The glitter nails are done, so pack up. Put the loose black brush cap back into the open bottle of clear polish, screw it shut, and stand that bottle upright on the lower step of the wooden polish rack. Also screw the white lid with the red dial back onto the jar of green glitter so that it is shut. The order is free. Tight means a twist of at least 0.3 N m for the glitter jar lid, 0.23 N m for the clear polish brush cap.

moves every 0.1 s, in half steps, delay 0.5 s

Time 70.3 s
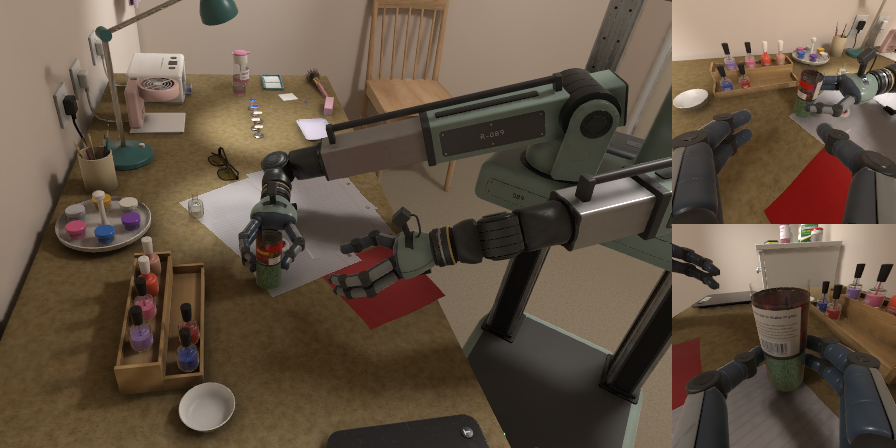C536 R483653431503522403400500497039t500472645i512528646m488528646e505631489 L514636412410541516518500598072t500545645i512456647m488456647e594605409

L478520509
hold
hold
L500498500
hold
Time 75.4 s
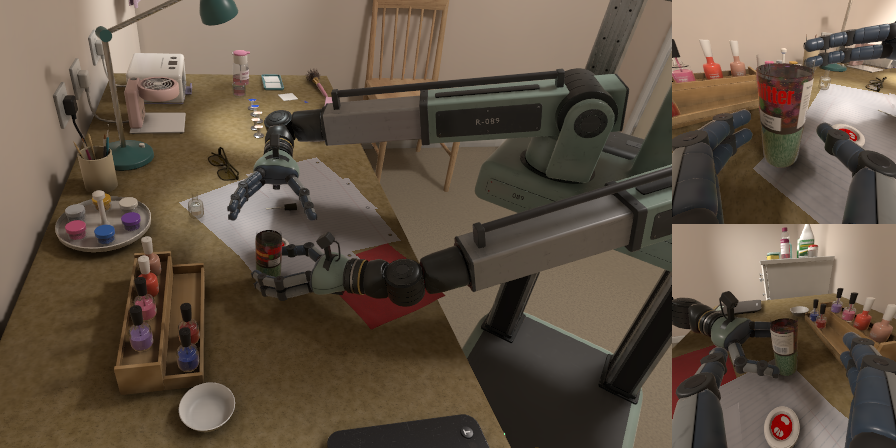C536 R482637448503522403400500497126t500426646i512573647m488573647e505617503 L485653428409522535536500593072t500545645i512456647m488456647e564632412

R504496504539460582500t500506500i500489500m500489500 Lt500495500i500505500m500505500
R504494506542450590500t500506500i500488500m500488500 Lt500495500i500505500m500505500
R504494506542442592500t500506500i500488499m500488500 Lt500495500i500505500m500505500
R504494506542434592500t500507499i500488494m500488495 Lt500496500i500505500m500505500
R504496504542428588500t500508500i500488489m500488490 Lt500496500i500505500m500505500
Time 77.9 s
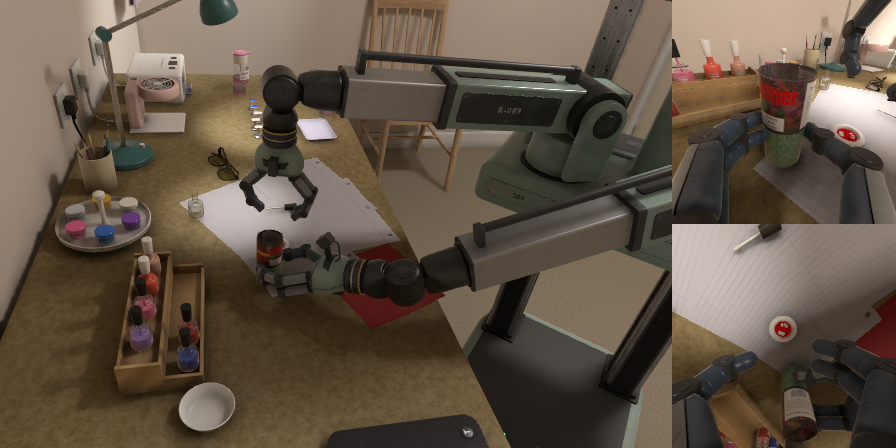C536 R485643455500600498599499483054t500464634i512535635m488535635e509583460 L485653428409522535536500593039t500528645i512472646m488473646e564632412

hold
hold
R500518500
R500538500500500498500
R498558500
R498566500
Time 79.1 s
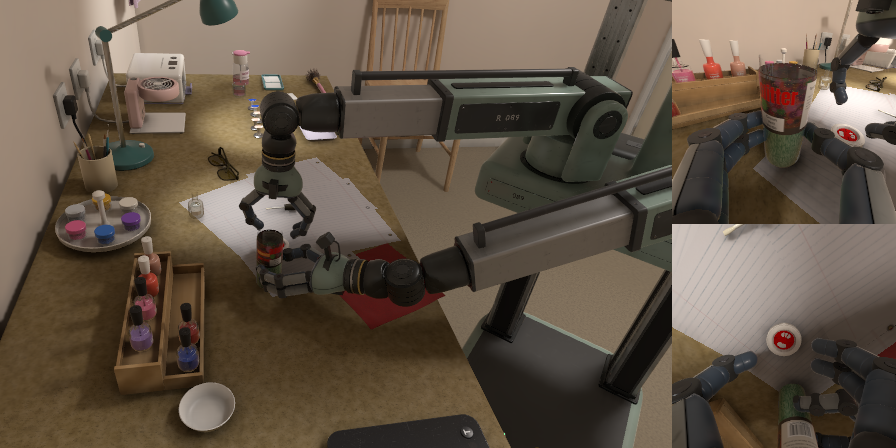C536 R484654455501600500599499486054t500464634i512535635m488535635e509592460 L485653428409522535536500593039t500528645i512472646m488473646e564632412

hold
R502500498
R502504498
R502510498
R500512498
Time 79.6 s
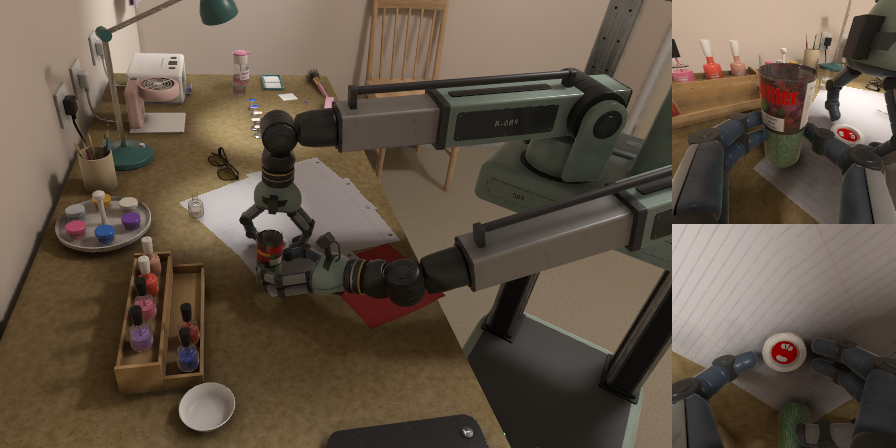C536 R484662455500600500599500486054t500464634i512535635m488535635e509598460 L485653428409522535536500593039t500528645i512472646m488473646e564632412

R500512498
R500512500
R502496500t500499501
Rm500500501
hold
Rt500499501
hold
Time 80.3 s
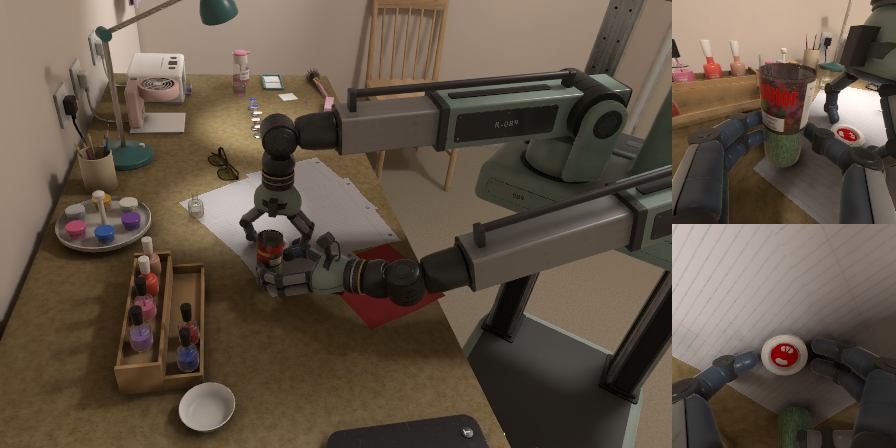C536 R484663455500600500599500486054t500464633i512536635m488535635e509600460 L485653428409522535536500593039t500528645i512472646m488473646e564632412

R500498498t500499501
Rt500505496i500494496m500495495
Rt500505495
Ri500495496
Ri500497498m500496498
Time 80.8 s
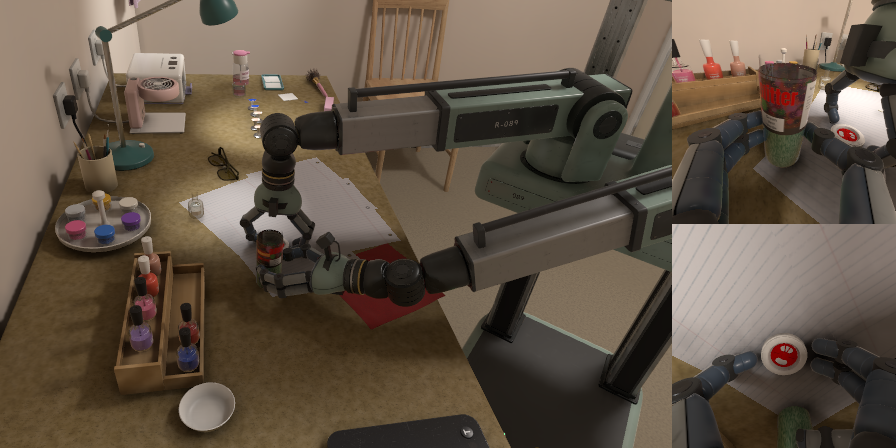C536 R484663455500600500599500486055t500464634i512536635m488536635e509599460 L485653428409522535536500593039t500528645i512472646m488473646e564632412

Ri500494500m500495500
Rt500501500i500495500m500495500
Rt500497503i500495500m500495500
Ri500500499m500495500
Rt500497502i500501500m500495500
Rt500502499i500498500m500500499
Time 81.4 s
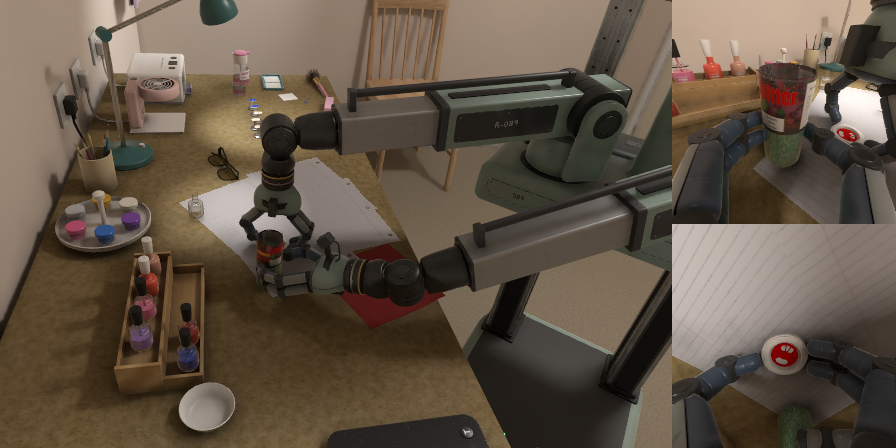C536 R484663455500600500599500486045t500469629i512530631m488530631e509599460 L485653428409522535536500593039t500528645i512472646m488473646e564632412

Rt500505497i500497499m500500499
hold
Ri500497499m500498499
hold
Ri500496499m500497499
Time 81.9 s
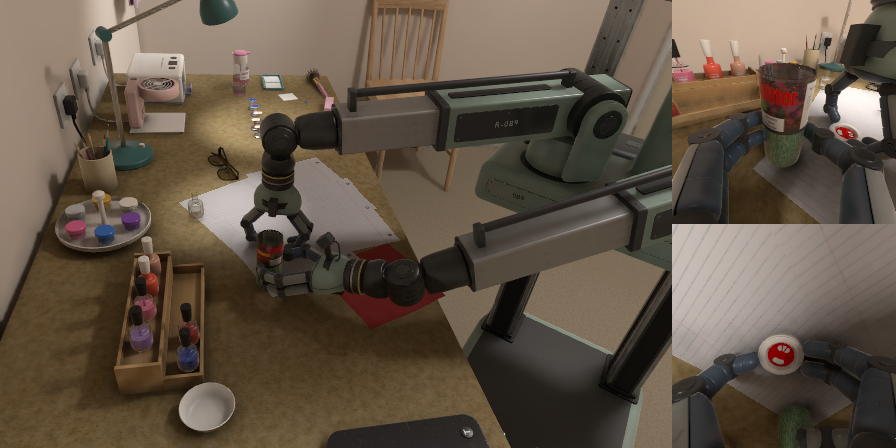C536 R484663455500600500599500486042t500466632i512526630m488524631e509599460 L485653428409522535536500593039t500528645i512472646m488473646e564632412

Rt500504499
Rm500497499
Rt500505498i500495498m500496499
R502496500
R502478500t500506498i500494498
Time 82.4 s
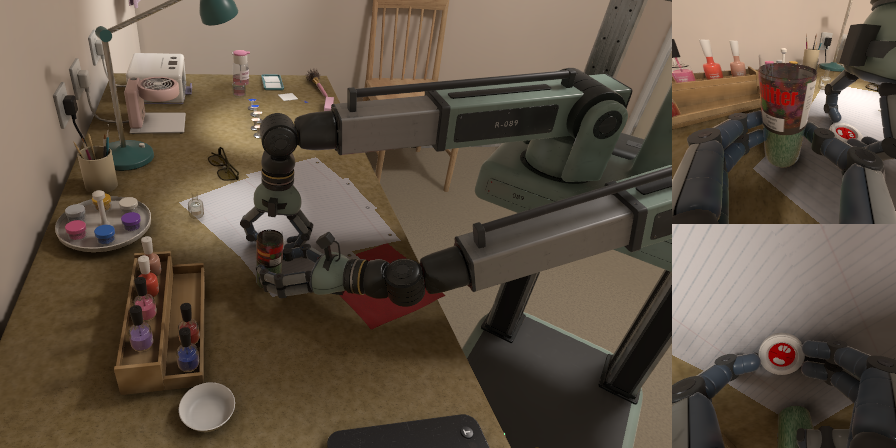C536 R484663455500600500599500486040t500468630i512525630m488525630e509599460 L485653428409522535536500593039t500528645i512472646m488473646e564632412

R502458496
R501430484502496500500
R499412468502490500500
R498400444502484500500
R497398426500478500500
R495402416500476500500
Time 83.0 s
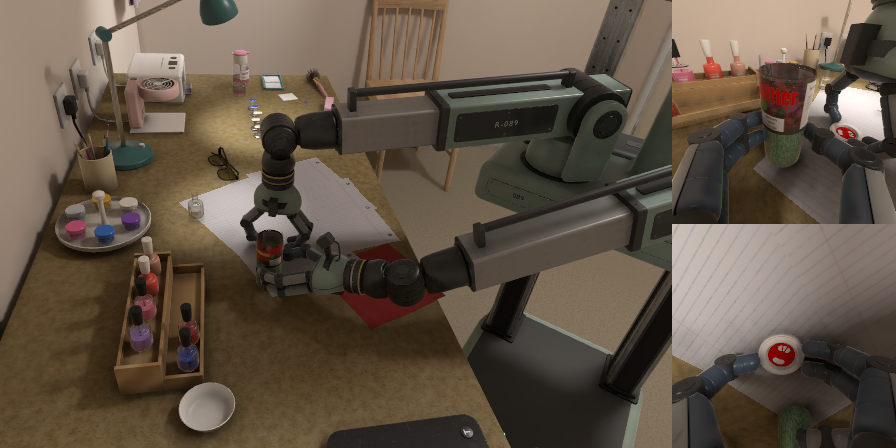C536 R484662455500600500599500486040t500468630i512525630m488524630e509599460 L485653428409522535536500593039t500528645i512472646m488473646e564632412

R495408416500474500500
R497418422500476500500
R499432430500480500500
R498460440500484500500
R500486456500488500500m500498499
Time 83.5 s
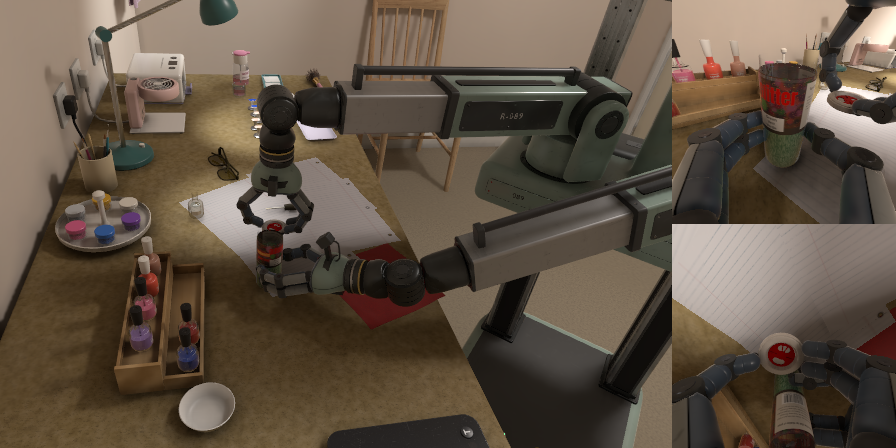C536 R484648449500600501600500492040t500468630i512525630m488524630e508585453 L485653428409522535536500593039t500528645i512472646m488473646e564632412

R499506474t500506498i500494499m500495499
R500516488t500505499i500495499m500495499
Rt500504502i500497502m500497502
Rt500503502i500498502m500497502
R502500500t500504502i500497502m500497502
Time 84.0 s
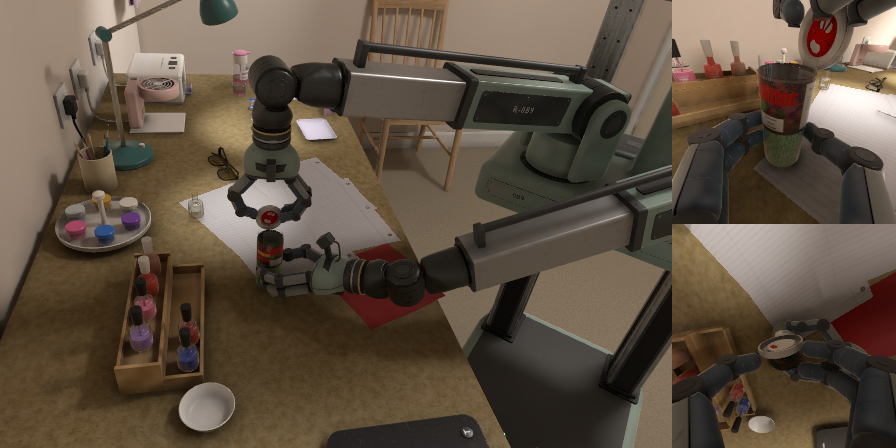C536 R483631433500600501600500508037t500469629i512525630m488521629e507572440 L485653428409522535536500593039t500528645i512472646m488472646e564632412

Rt500505501i500496501m500496501
Rt500505500i500495500m500495500
Rt500505500i500495500m500495500
Rt500505500i500495500m500495500
Rt500504500i500495500m500495500
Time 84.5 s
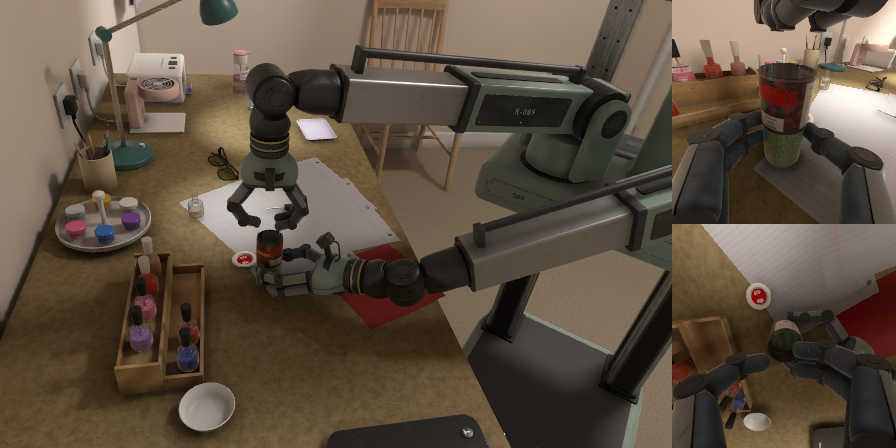C536 R483632429500600501599500513021t500478629i512516630m488516630e506574437 L485653428409522535536500593039t500528645i512472646m488472646e564632412

Rt500504500i500495500m500495500
Rt500505500i500495500m500495500
R500496498t500498500i500505500m500505500
R494488506500502500500t500486501i500519500m500519500 L502496500
R485476515500504500500t500476503i500526505m500526505 L502492498
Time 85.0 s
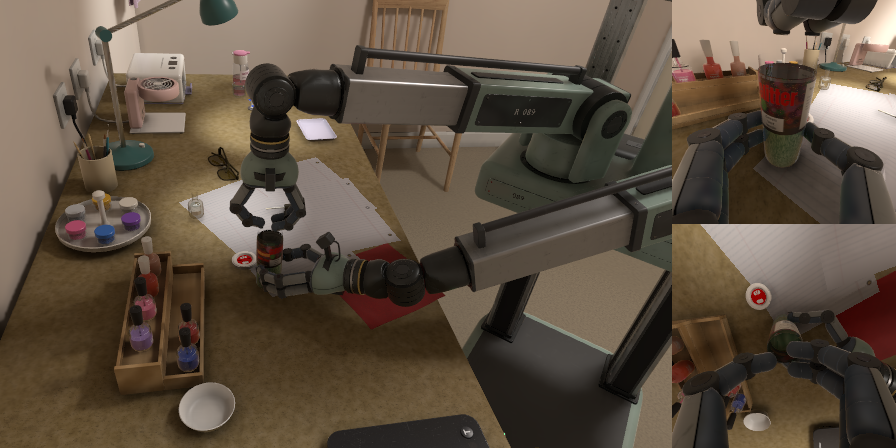C536 R483632429500600501599500512008t500485630i512510631m488510631e506574438 L485653428409522535536500593039t500528645i512472646m488472646e564632412

R469474533500508500500t500478504i500524504m500524504 L508490496
R454480548500514500500 L518490493
R444502558500516500500 L528492489
R444528558500516500500 L539494486
R456554544500512502500 L541496484
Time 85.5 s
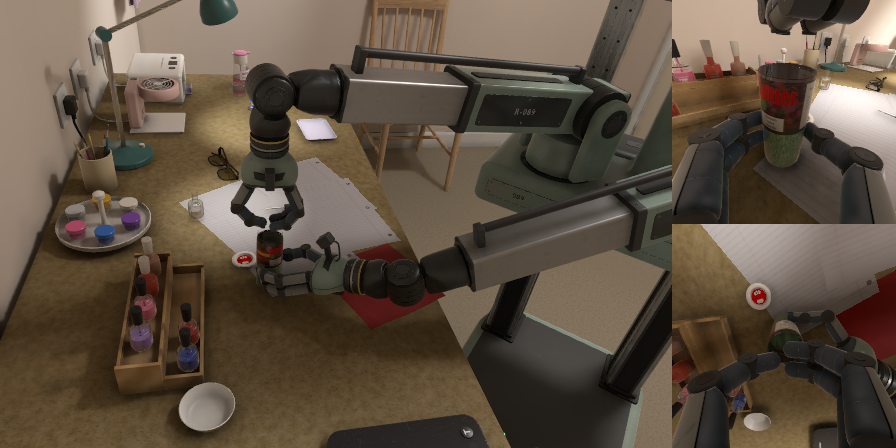C536 R483632429500600501599500512003t500488630i512508631m488508631e506574438 L485653428409522535536500593039t500528645i512472646m488472646e564632412

R473572529500508502500 L539500486
R487576513 L528502489
R496574506 L518504491
R500562502 L510504494
R502548500
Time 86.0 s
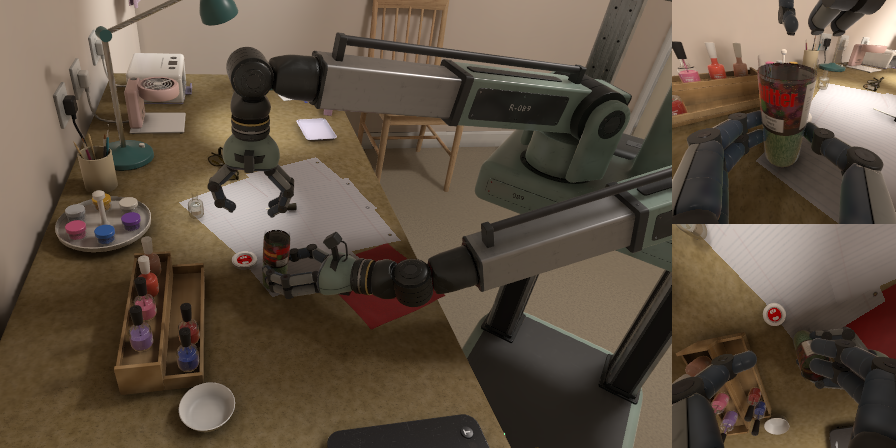C536 R474631438500600500600500504054t500463634i512535635m488535635e497572445 L488652427409522535535500594039t500528645i512472646m488472646e568631411

R502530500
hold
hold
hold
hold
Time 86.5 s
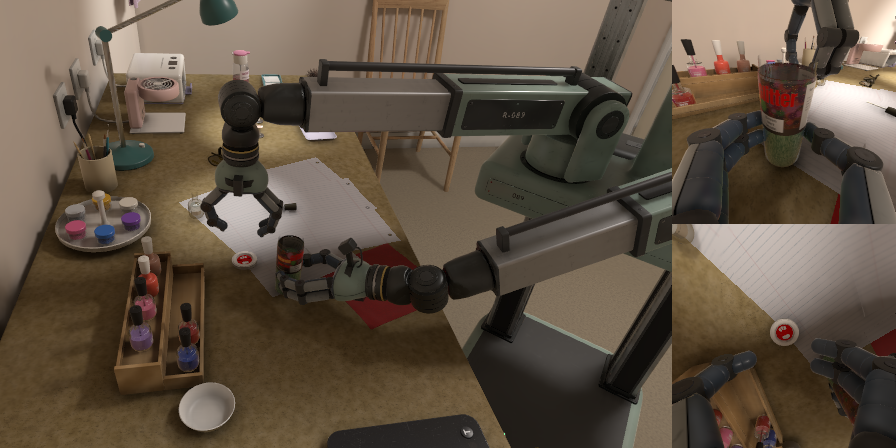C536 R470646442500600500600500500055t500463634i512535635m488535635e494585448 L494653425409522535536500593039t500528645i512472646m488472646e573631409

R502516498
R502532498
R502550498498500498500
R502554498
R500550498
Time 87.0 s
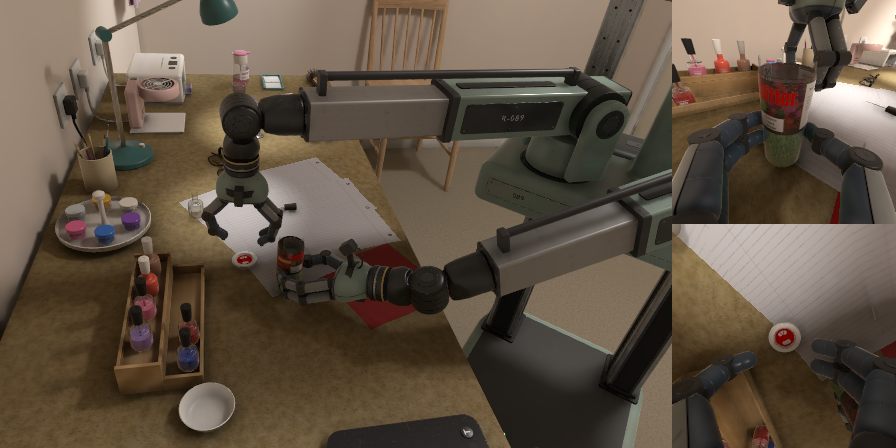C536 R470650442500600500600500500055t500463634i512535635m488535635e494588448 L494653425409522535536500593039t500528645i512472646m488472646e573631409

R502540498
R502524498
hold
hold
hold
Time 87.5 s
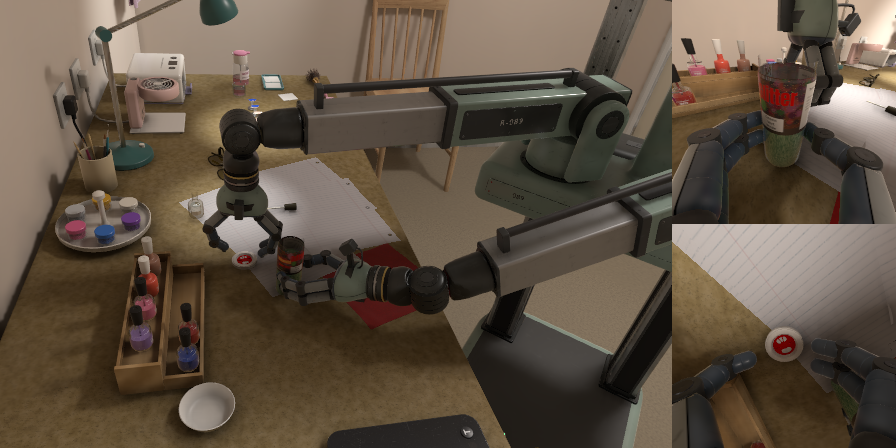C536 R470658442501600500600499500055t500463634i512535635m488535635e494594449 L494653425409522535536500593039t500528645i512472646m488472646e573631409

hold
R500500500
R500504500
R500508500
R502512500
R502514498t500501500
R502498500t500501500
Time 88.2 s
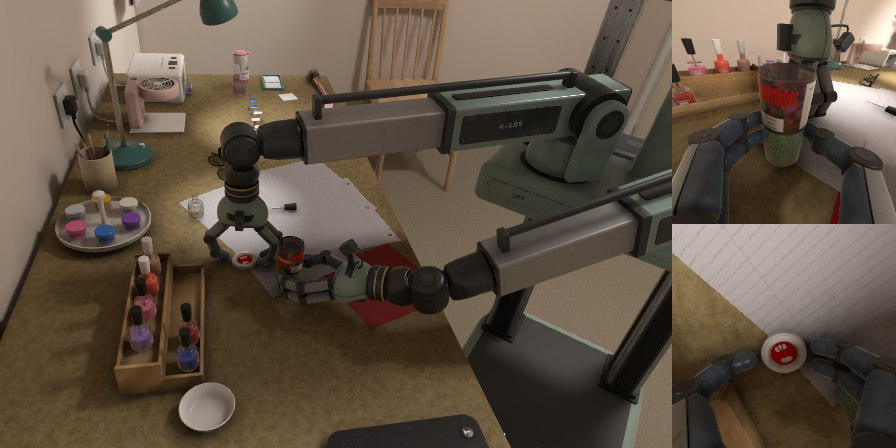C536 R470662442501600499600499500055t500463634i512535635m488535635e494599449 L494653425409522535536500593039t500528645i512472646m488472646e573631409

Ri500501501m500501501
Rt500500501
Ri500501501
Ri500501501
hold
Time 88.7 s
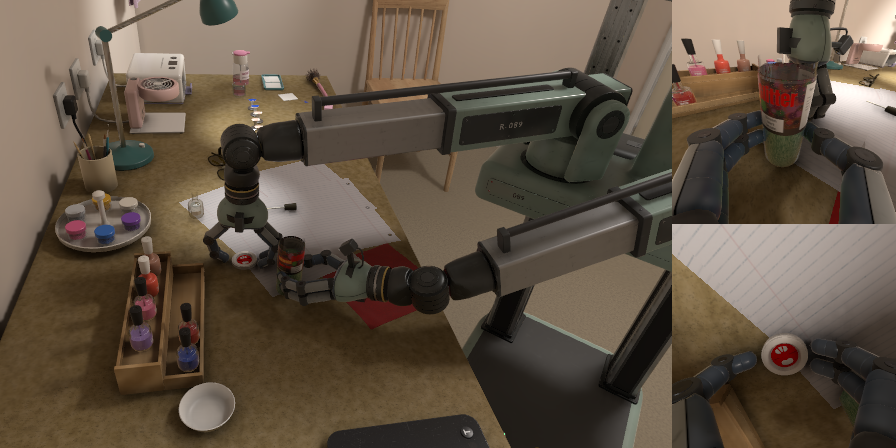C536 R470663442500600499600500500054t500463633i512535634m488535634e494600449 L494653425409522535536500593039t500528645i512472646m488472646e573631409

R502498498t500503498i500495496m500495495
Rt500505495
hold
Ri500497498m500496499
Ri500497499m500495500
Rt500501500i500494499m500495500
Rt500497503i500495500m500495500
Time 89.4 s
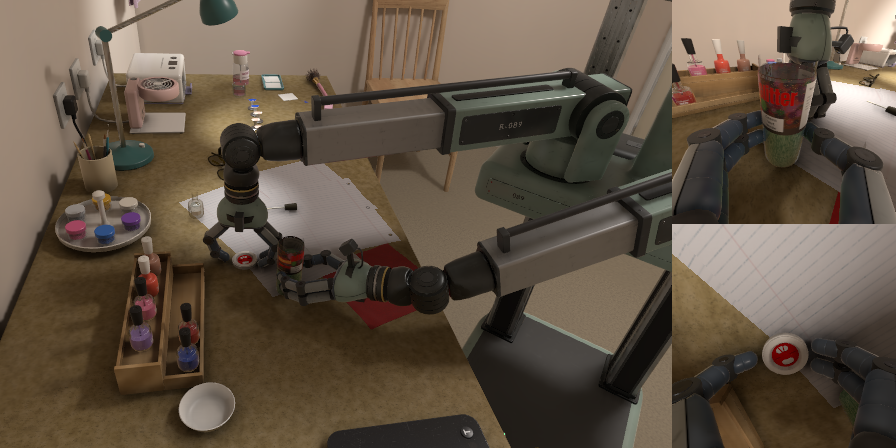C536 R470663442501600499600499500053t500464634i512535635m488534635e494600449 L494653425409522535536500593039t500528645i512472646m488472646e573631409

Rt500497502i500495500m500495500
Rt500504500i500500499m500499500
Rt500508497i500500499m500499499
hold
Rt500506498i500498500m500497499
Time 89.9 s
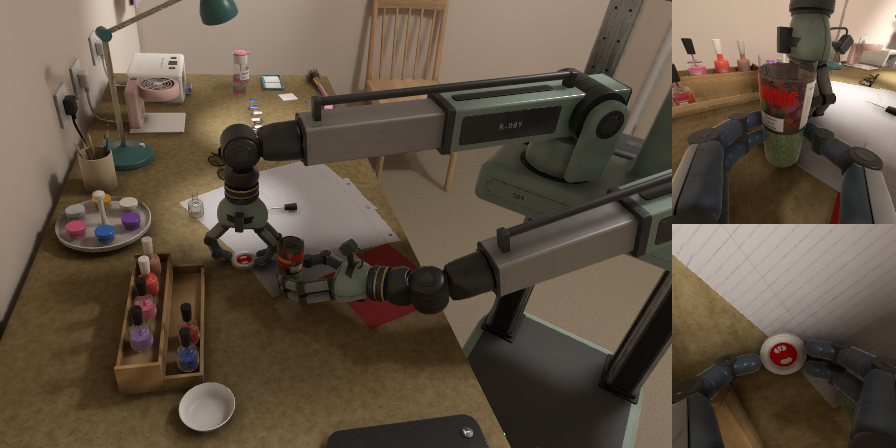C536 R470663442501600499600499500042t500469629i512528631m488527631e494600449 L494653425409522535536500593039t500528645i512472646m488472646e573631409

Ri500496499m500495498
Rt500506498
Ri500495499m500494498
hold
Rt500508498m500493498
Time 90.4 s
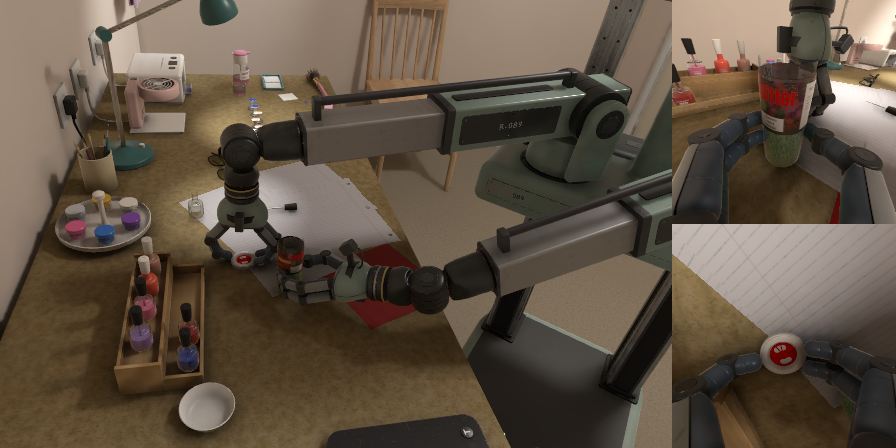C536 R470663442501600499600499500040t500470629i512527630m488526631e494600449 L494653425409522535536500593039t500528645i512472646m488472646e573631409

R502488500
R502466500
R500438500t500508497i500494498m500493497
R500406498
R502384498
R504366498
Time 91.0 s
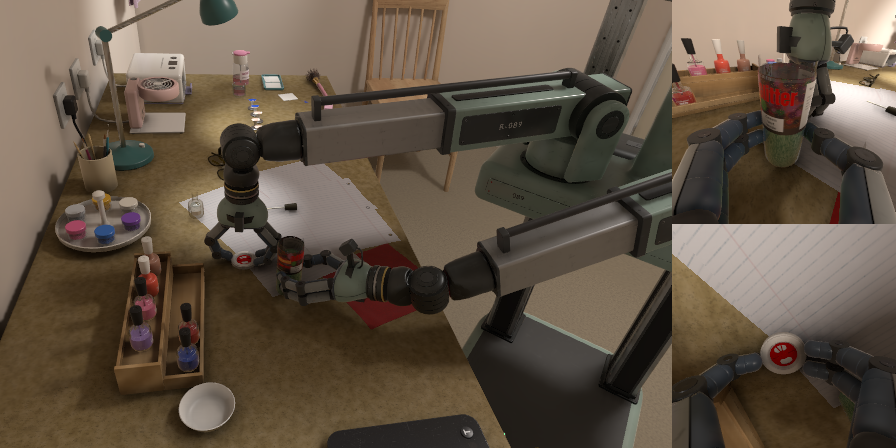C536 R470663442501600499600499500040t500470630i512527631m488526631e494600449 L494653425409522535536500593039t500528645i512472646m488472646e573631409

R516364489500498500500
R533370475502494500500
R560396456502490500500
R583436439502484500500
R593472432500482500500
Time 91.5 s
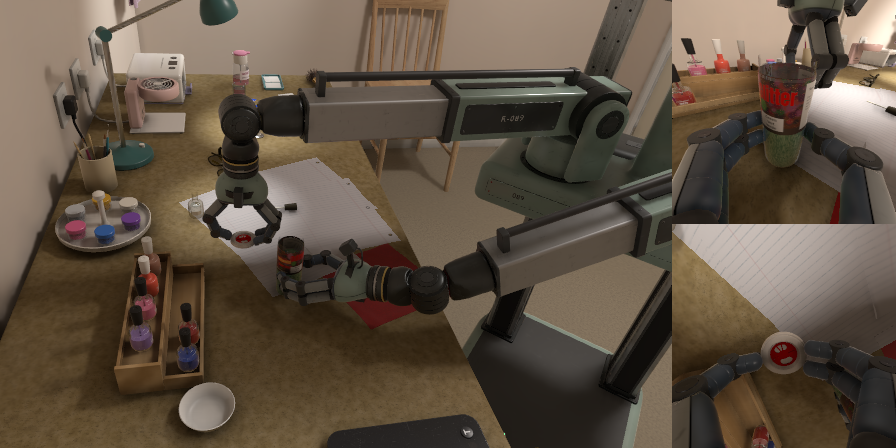C536 R470647442500600499600500500040t500470630i512527631m488526631e494589449 L494653425409522535536500593039t500528645i512472646m488472646e573631409

R591494434500482500500
R576510445500486500500
R556522460500490500500
R535530473500494500500
R519530487
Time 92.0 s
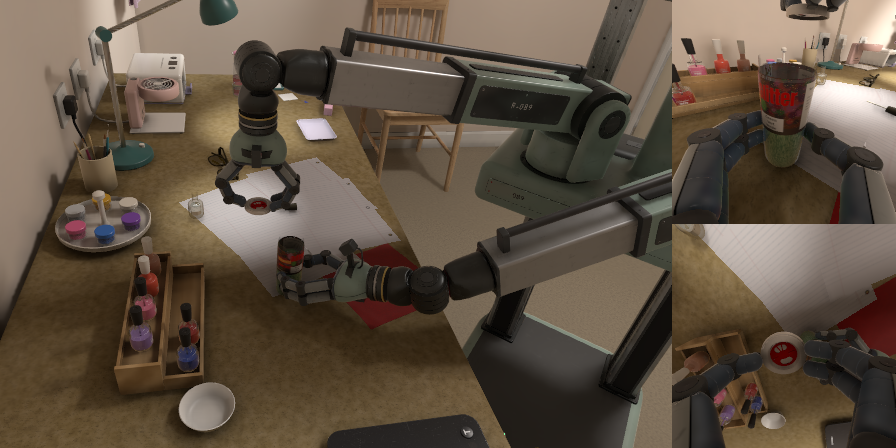C536 R480626435500600500600500506040t500470630i512527631m488526631e501569444 L494653425409522535536500593039t500528645i512472646m488472646e573631409

R508522494
hold
hold
hold
hold
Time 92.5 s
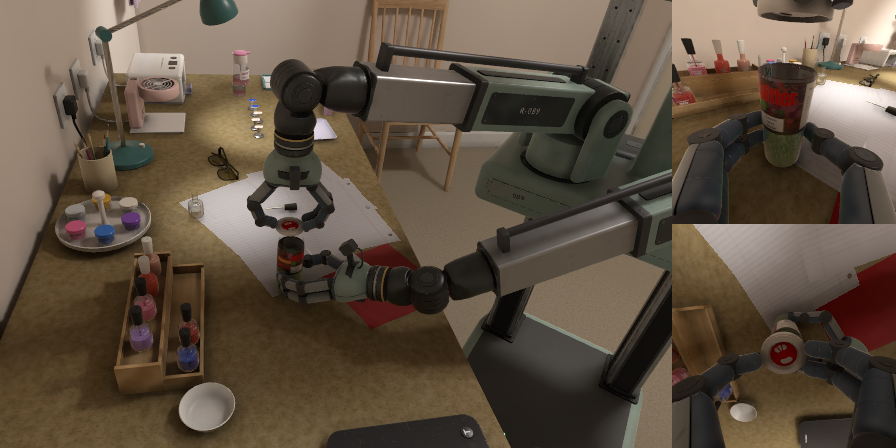C536 R492630426500600500599500515040t500470630i512527631m488526631e515571436 L494653425409522535536500593039t500528645i512472646m488472646e573631409

hold
R502502498
R502506496
R502508496
R502508498
R502506498
R502508498
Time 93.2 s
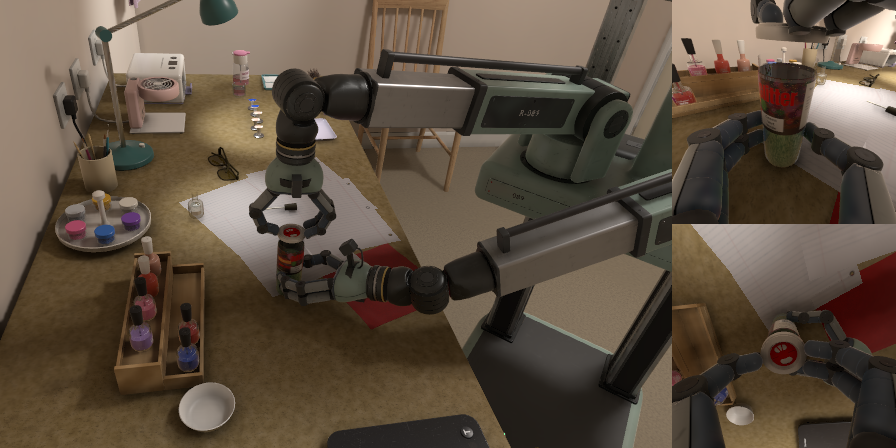C536 R493632425500600500599500515040t500470630i512527631m488526631e516574435 L494653425409522535536500593039t500528645i512472646m488472646e573631409

R502510498
R502512500t500509496i500494499
R502516500
R502518500
R502496498
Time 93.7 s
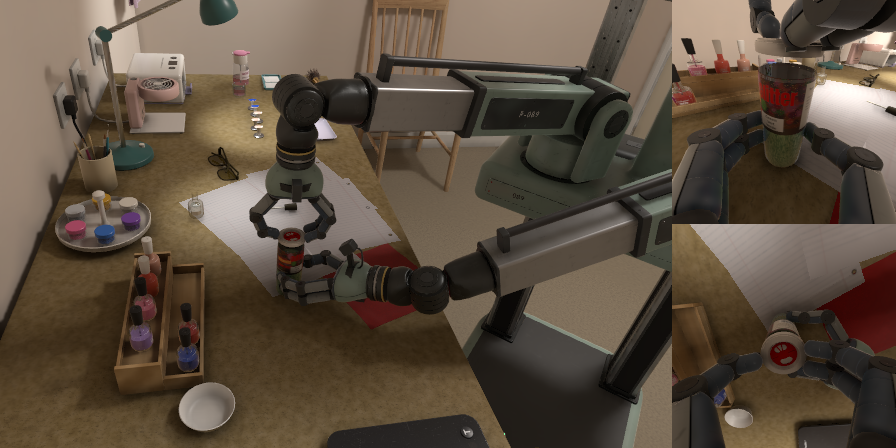C536 R493634425500600500599500515040t500470630i512527631m488526631e516575435 L494653425409522535536500593039t500528645i512472646m488472646e573631409

hold
hold
hold
R500496500
hold
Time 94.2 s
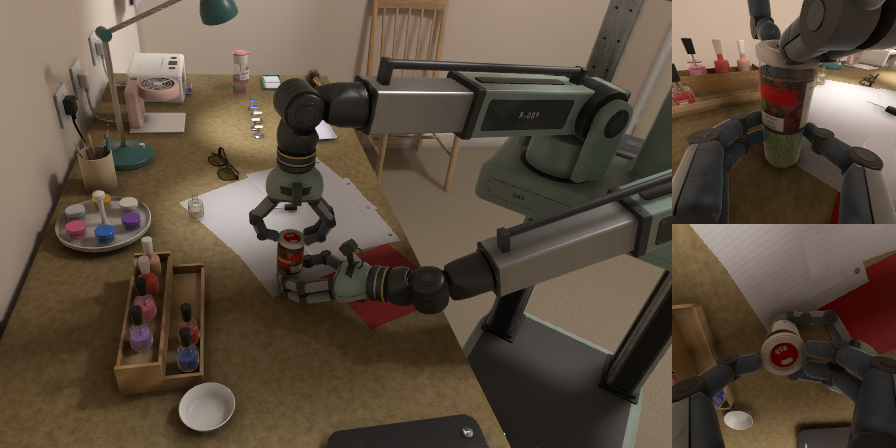C536 R493636425499600500599501515040t500470629i512528631m488527631e516577435 L494653425409522535536500593039t500528645i512472646m488472646e573632409

R500498500
R500502500
R500504498500504500500
R500506498500514500500
R502508498500526500500
R502508498500538500500
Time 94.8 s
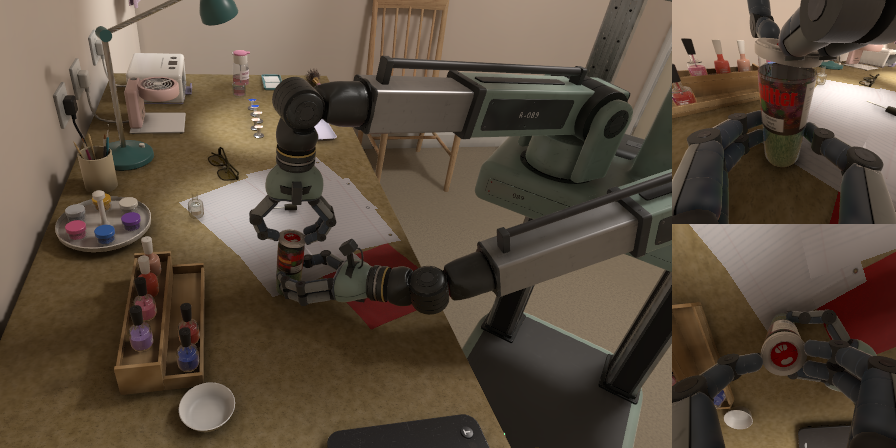C536 R493635425500600500599500515040t500470629i512527632m488527631e516576435 L494653425409522535536500593039t500528645i512472646m488472646e573631409

R500506498500546500500
R500506498500552500500
R500504500500550500500
R500504500500546500500
R500506500500536500500
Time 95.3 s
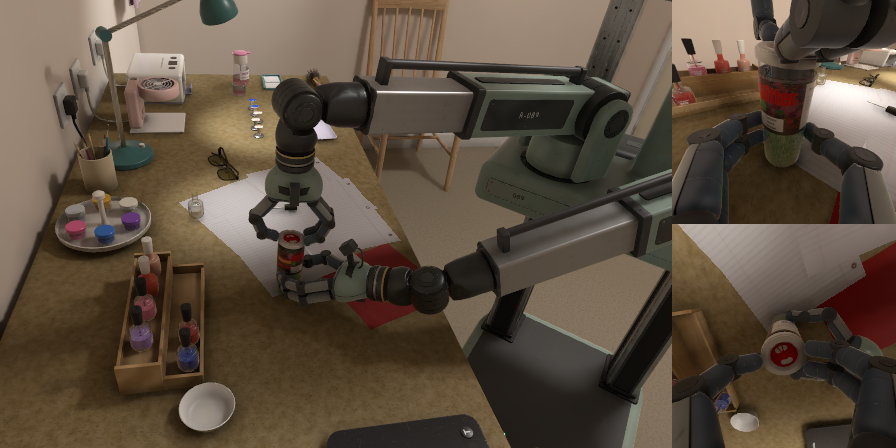C536 R493635425500600500600500509040t500470629i512528631m488527631e516577435 L494653425409522535536500593039t500528645i512472646m488472646e573631409

R500506498500524502500
hold
hold
hold
hold
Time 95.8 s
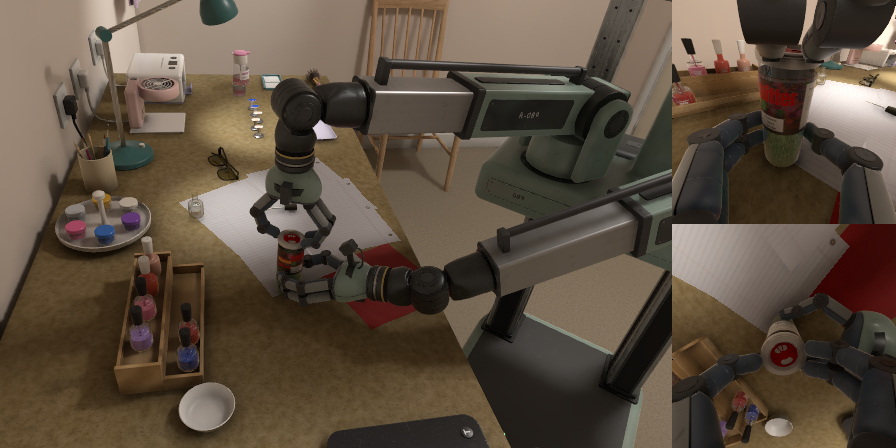C536 R493635425500600500596500473040t500470629i512528631m488527631e515577435 L494653425409522535536500593039t500528645i512472646m488472646e573632409

R502504500500500500500
R500504500
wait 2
R498506498
hold
R500504498
hold
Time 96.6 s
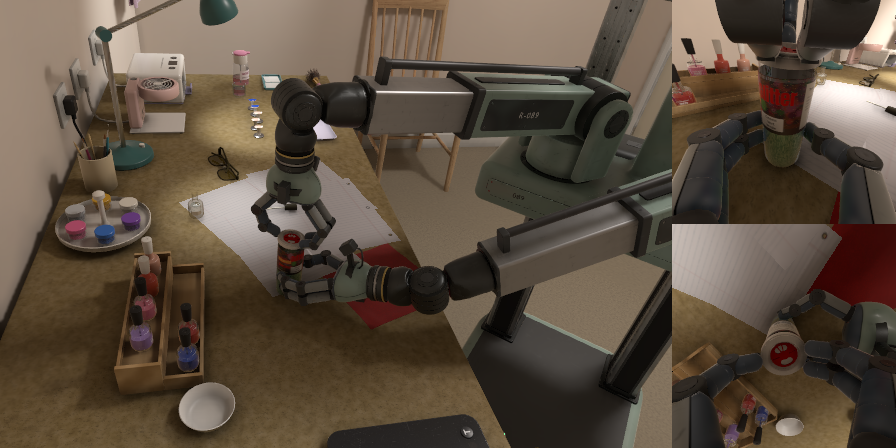C536 R493635425500600500594500466040t500470629i512528631m488527631e516577435 L494653425409522535536500593039t500528645i512472646m488472646e573631409

hold
hold
hold
hold
R500506500
R500508500
R502510500
hold
R502512498
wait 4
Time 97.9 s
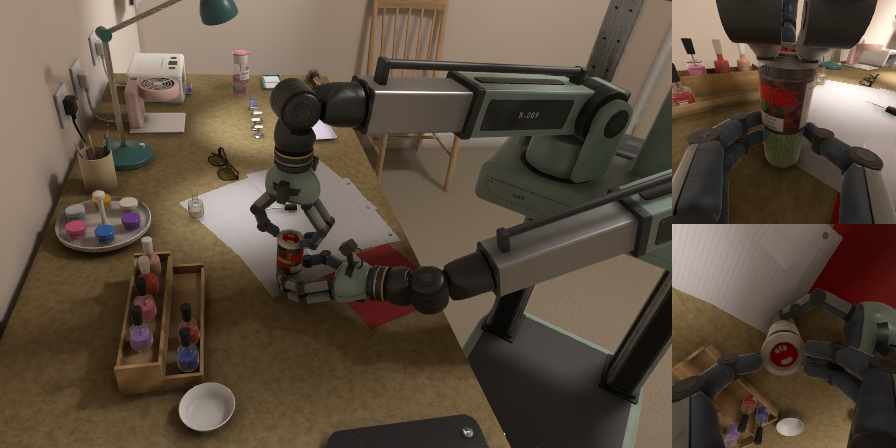C536 R492636425500600500594500466040t500470629i512528631m488527631e515577435 L494653425409522535536500593039t500528645i512472646m488472646e573632409

R500512500
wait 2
R500498498t500505498i500496500m500496500
Rt500501500i500499500m500499500
Rt500498500i500502500m500502500
R502500500500496502500t500496500i500504500m500504500
R502500500500472500500t500494503i500508505m500508505
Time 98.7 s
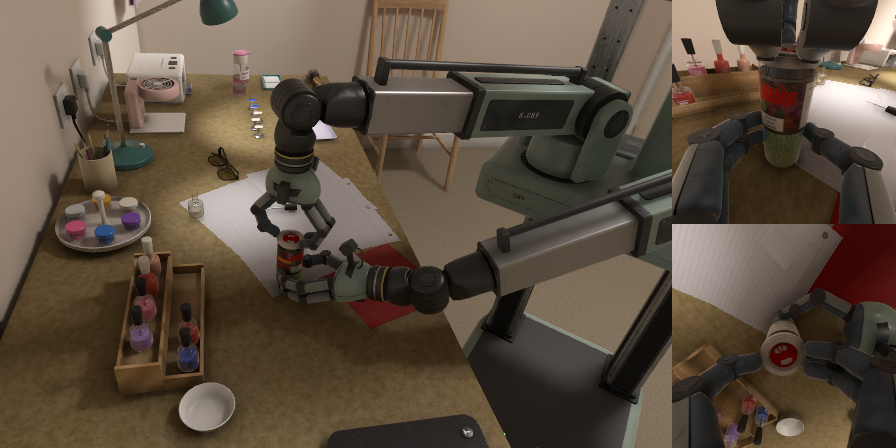C536 R492636425500600500594500466040t500470629i512527630m488527630e515577435 L494653425409522535536500593039t500528645i512472646m488472646e573632409

R502498500500446500500t500495504i500508506m500509506
R502498498500424500500t500497503m500505504
R502498498500420500500i500501501
R502498498500440500500
Rt500501500
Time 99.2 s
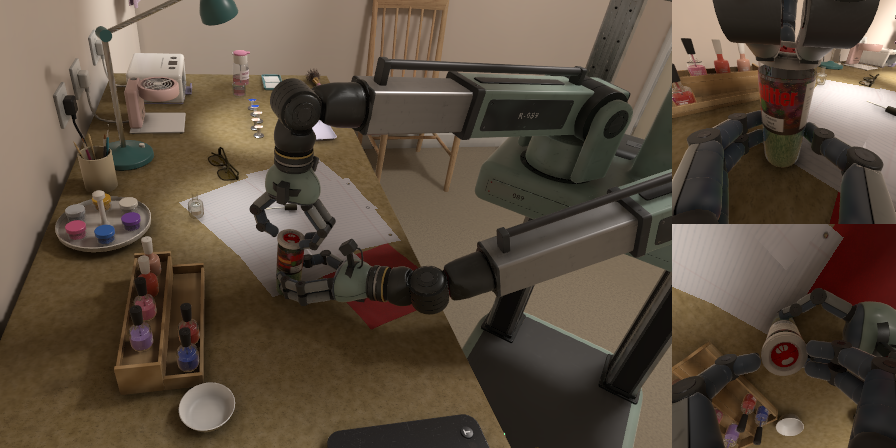C536 R492636425500600500594500467045t500468629i512530630m488529630e515577435 L494653425409522535536500593039t500528645i512472646m488472646e573631409

Rt500500501
hold
hold
R504496500t500502498i500495495m500495495
Rt500505495
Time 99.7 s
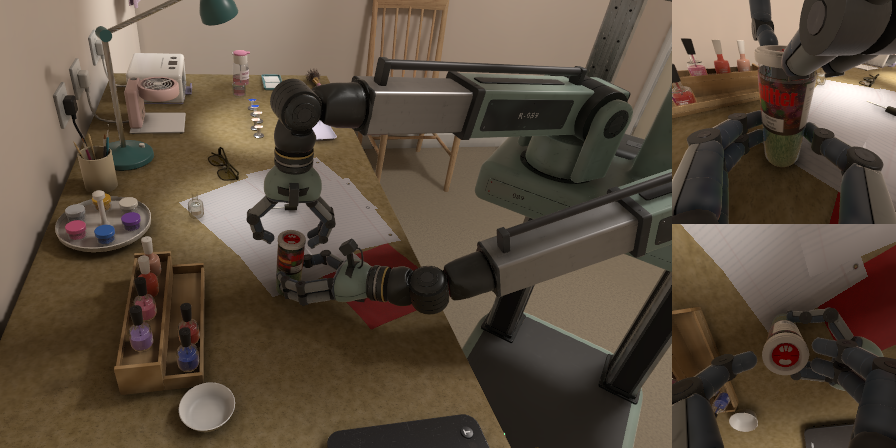C536 R492636425500600500599500513055t500464633i512536636m488536636e515577435 L494653425409522535536500593039t500528645i512472646m488472646e573631409

Rt500504496i500495496m500496496
Ri500496499m500497499 Lt500469488m500526491
Ri500495500m500495500
Rt500501500i500495500m500495500
Rt500497502i500495500m500495500
Ri500500499m500495500
Ri500501500m500495500
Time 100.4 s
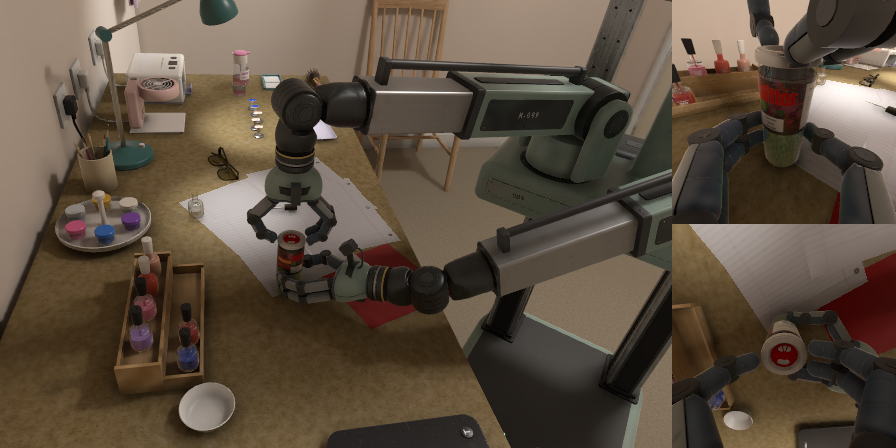C536 R493635425500600500599500515046t500468630i512531631m488531631e516577435 L494653425409522535536500593039t500528645i512472646m488472646e573631409

Rt500500499i500499500m500499500
Rt500505498i500496499m500497498
Rt500506498i500495499
Rm500496498
Ri500495498
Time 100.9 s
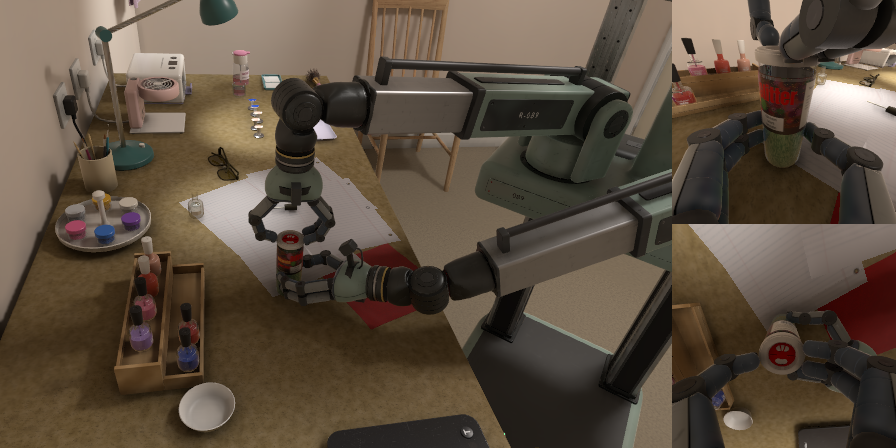C536 R493635425500600500599500515042t500466631i512526631m488525631e516577435 L494653425409522535535500593039t500528645i512472646m488472646e573631409

R504498498t500505498m500495498
Rt500506498
R506500498i500494498m500494498
Rt500507498
Ri500493498
hold
Rt500508498i500492497m500493497
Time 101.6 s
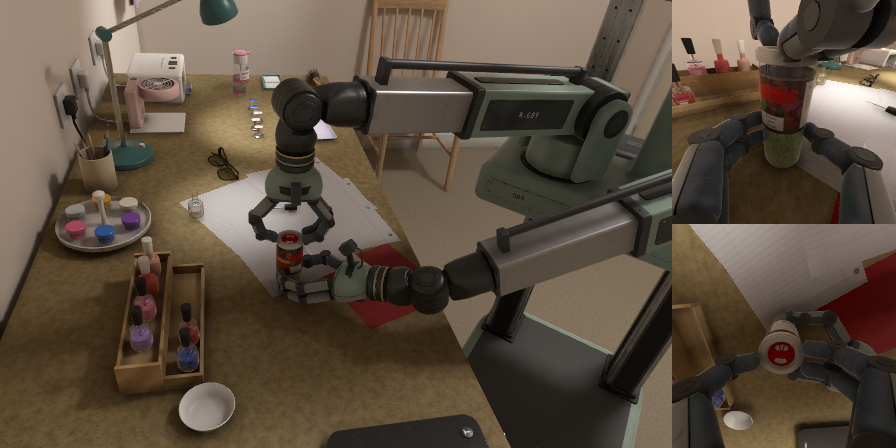C536 R493635425500600500599500515040t500468630i512525630m488524631e516577435 L494653425409523535536500593039t500528645i512472646m488472646e573631409

hold
Rt500509497i500491496m500492496
hold
R502500500500502500500t500511496i500490496m500491496
R502500498500516500500
R502500498500536500500
R500502498500562500500t500512496i500489496m500490496
R500502498500586500500
R500502498500606500500t500513495i500488495m500489495
